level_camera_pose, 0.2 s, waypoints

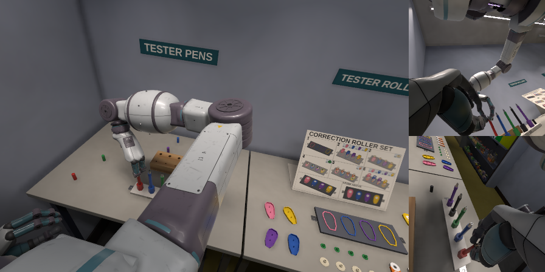R -226 616 567, -6 99 9, 53 10 -84, 8, tips 21 44 153, 34 71 155, 9 73 154. L -418 632 323, 74 26 62, -20 96 -17, 30, tips 22 -33 154, 30 -83 155, 6 -84 154. Base. Camera 1598, 5 60 80, 100 -8 0
R444654392494599509553510416008t500500500i500500500m500500500 L396658331574526562480596483030t500500500i500500500m500500500 B500500500

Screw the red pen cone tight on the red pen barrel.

R443654392495599509550510414004t500499500i500495500m500496500 L396658331574526562480596483031 B500499500
